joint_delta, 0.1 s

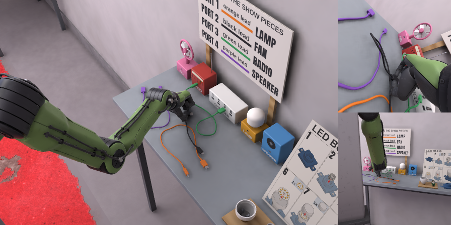R joints 19 12 68 -45 -20, 604 -311 1, 9 -40 -91, 98 21 0, 5, tips 17 32 107, 18 60 107, 6 45 63, -10 43 56. Torso joints 849. Base. Camera -307 -742 1127, 59 33 -74, 41 -91 -8

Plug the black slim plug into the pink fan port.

R500501500500501495t500502499i501496498m500500500r500500500 B500500500
